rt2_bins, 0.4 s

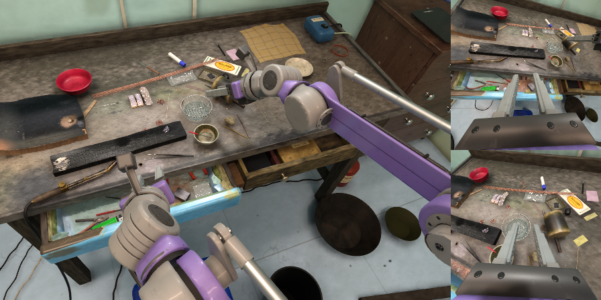R 658 -613 105, 71 -24 -66, -44 -88 -16, 32. L 654 -275 157, 44 -63 -64, -64 -72 27, 31. Camera 426 -12 720, 17 -57 -81, -91 -40 9

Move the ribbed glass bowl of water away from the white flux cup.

0 136 119 116 132 133 125 154 133 115 120 134 132 134 156
